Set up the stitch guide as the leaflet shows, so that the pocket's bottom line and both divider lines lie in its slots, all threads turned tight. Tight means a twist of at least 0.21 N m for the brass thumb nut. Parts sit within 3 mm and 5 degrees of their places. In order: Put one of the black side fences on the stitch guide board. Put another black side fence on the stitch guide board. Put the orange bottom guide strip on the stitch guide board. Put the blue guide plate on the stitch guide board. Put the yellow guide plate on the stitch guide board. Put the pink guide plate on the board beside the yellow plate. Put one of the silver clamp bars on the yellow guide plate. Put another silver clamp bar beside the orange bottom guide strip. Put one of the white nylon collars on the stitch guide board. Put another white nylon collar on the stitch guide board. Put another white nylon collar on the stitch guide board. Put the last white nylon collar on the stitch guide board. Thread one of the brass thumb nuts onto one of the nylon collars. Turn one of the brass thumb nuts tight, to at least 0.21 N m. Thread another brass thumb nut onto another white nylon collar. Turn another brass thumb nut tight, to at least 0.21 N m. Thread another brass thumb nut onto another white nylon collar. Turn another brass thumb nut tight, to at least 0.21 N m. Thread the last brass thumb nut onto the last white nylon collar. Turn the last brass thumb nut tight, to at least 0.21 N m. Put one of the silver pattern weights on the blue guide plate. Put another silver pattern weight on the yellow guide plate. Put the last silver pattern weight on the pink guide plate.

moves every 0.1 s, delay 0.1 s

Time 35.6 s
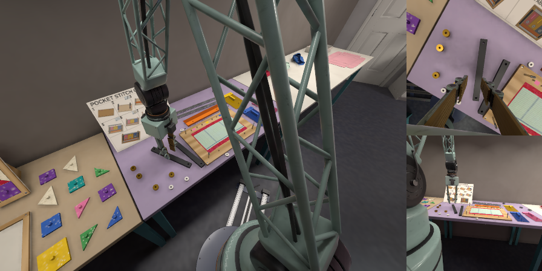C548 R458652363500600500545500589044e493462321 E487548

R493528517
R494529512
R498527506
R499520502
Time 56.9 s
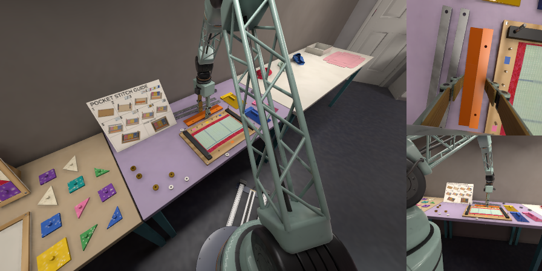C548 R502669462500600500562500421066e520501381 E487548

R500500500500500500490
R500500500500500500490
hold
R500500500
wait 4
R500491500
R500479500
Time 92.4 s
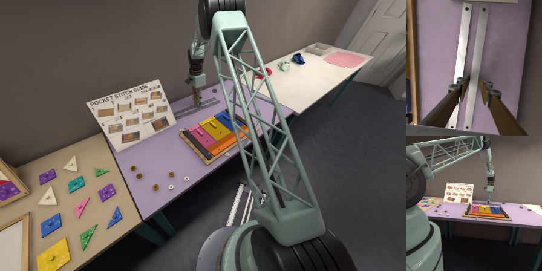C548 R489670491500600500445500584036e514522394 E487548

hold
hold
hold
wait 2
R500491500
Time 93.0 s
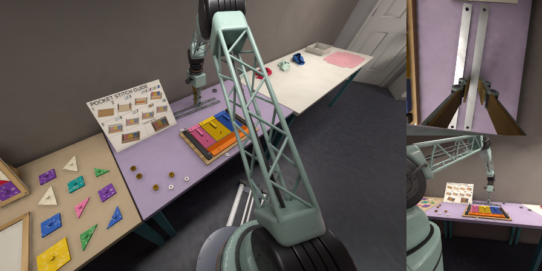C548 R489670491500600500445500584025e514522394 E487548

R502480499
R507465496
R515457492
R527460486499499500500
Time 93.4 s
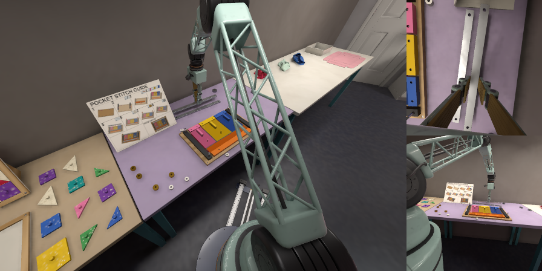C548 R491660489500600501445499584025e515517391 E487548

R537470481499498500500
R539484480
R535490481498498500500
R526497483
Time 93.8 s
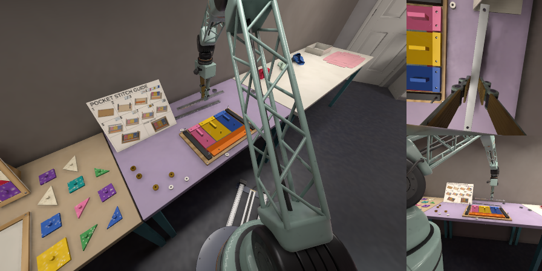C548 R505649482499600502444498583025e523503383 E487548

R518500483498498499500
R517500472499498499500
R517500458
R511497449500499500500
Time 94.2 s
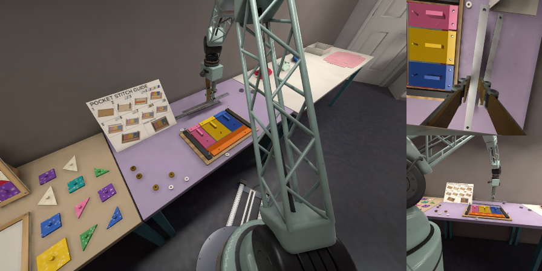C548 R514650472500600501441500581025e529496379 E487548

R502498447499498500500
R497500451
R496502458496498500500
R496504470
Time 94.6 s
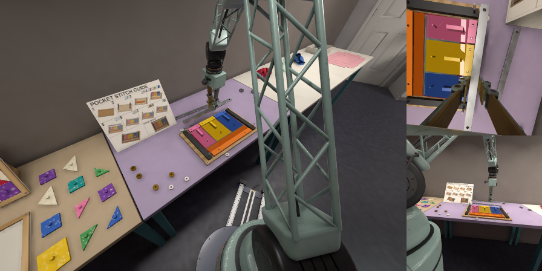C548 R515650451500600503440498580025e530483367 E487548

R498505482497499500500
R499504492
hold
hold
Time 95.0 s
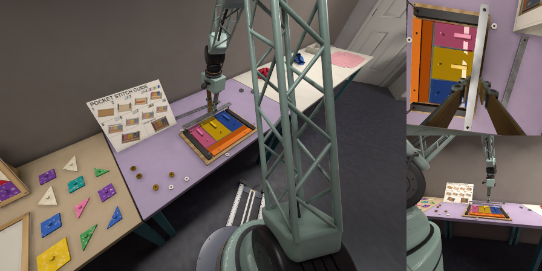C548 R514651444500600500438500579025e529481364 E487548

R500499500
R500500500
R500501500
R500503500
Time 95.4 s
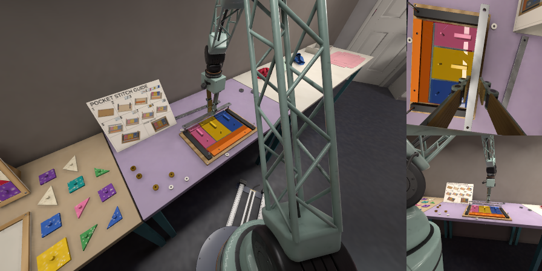C548 R514652444500600500438500579025e529481365 E487548

R500505499
R500505500
R500504500
R500504500
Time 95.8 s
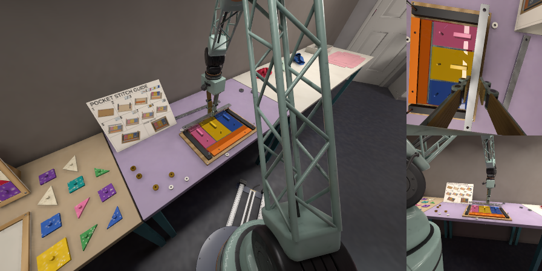C548 R514654444500600500438500579025e529482366 E487548

R501505500
R500504500
R500501500
hold
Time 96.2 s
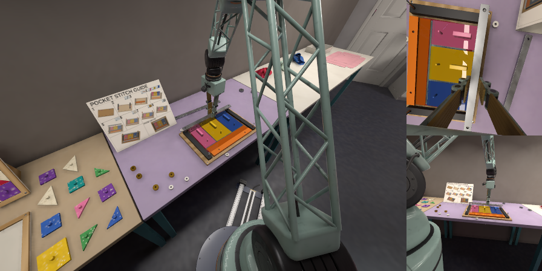C548 R514656444500600500438500579025e529483367 E487548

hold
R500505500
R500510500
R500510500
R500505500
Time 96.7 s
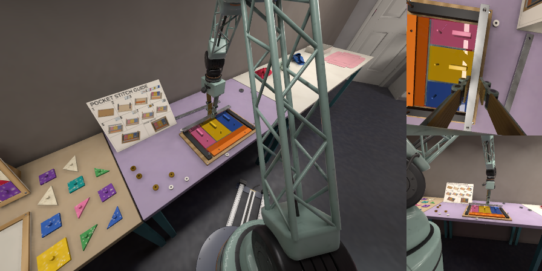C548 R514658444500600500438500579026e528484368 E487548

hold
hold
R501503501
R501502502
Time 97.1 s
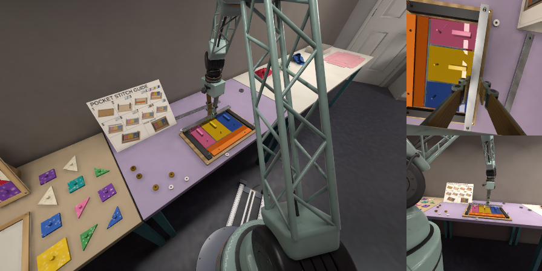C548 R514658444500600500438500579025e528484368 E487548

R500501502
R499501501
R499501500
R499501498
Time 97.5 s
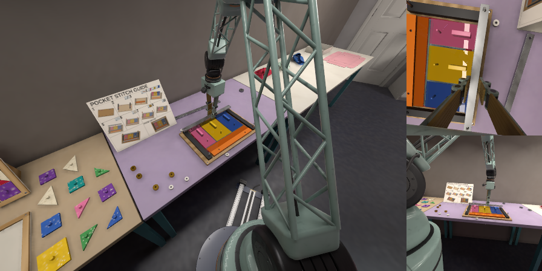C548 R514658444500600499438500579025e528485368 E487548

R500501498
R502501498
R502500500
R502499501
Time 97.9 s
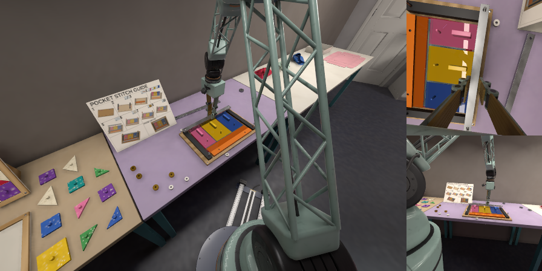C548 R514658444500600500438500579025e528484368 E487548

R501499502
hold
R500499501
hold
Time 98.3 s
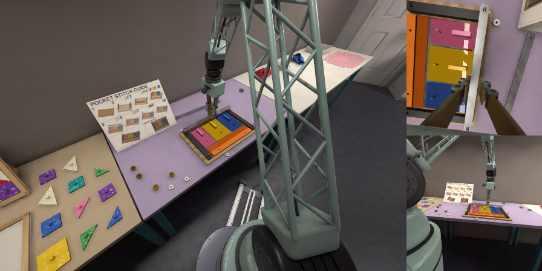C548 R514658444500600499438501579025e529485368 E487548

R500501500
R500502500
R500502500
hold
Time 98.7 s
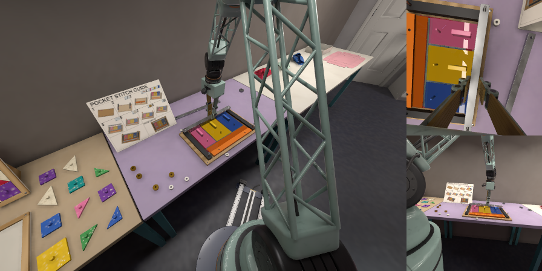C548 R514659444500600500438500579025e528485369 E487548

hold
R500503500
R500507500
R500508500
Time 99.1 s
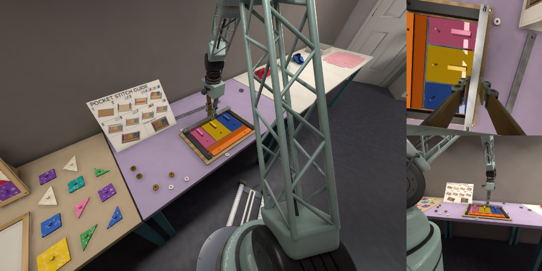C548 R514660444500600500438500579025e528485369 E487548

R500505500
hold
hold
hold
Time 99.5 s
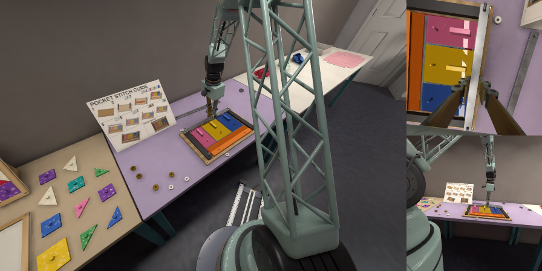C548 R514662444500600500438500579025e528487370 E487548

hold
hold
R500500500500500500512
hold
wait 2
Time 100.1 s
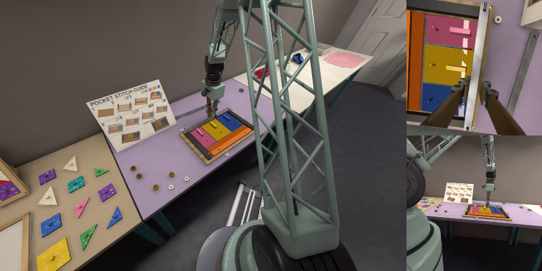C548 R514663444500600500438500579030e528487370 E487548

R500499500
R500491500
R499482503
R492473512500501500500
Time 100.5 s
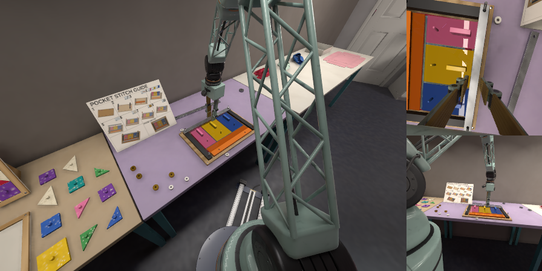C548 R514661444500600500438500579038e528486369 E487548

R484471524500502500503
R476478535500502500500
R472489542500503500500
R469498545500503500500
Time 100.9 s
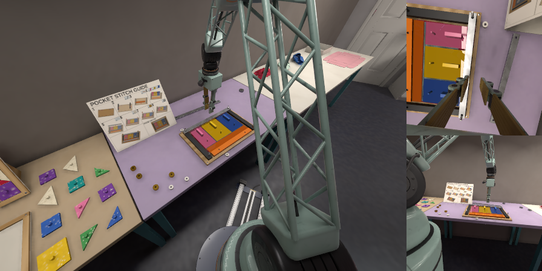C548 R509650453500600500440500580040e526485368 E487548

R470501544500503500500
R472505541501503500500
R475509535502503501500
R483511524502503501500
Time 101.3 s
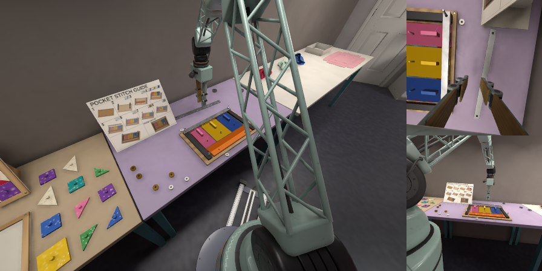C548 R497650471501600498444502583041e519497378 E487548

R491511514
R496508506
hold
hold
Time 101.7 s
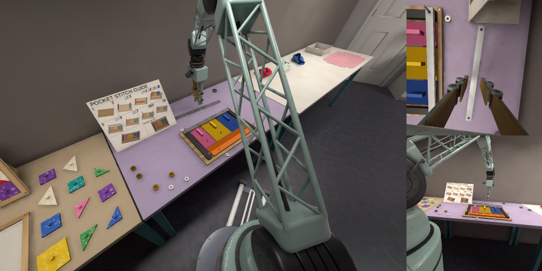C548 R492654478500600499446501584041e516504383 E487548

hold
R500508500
R500516500
R500525500
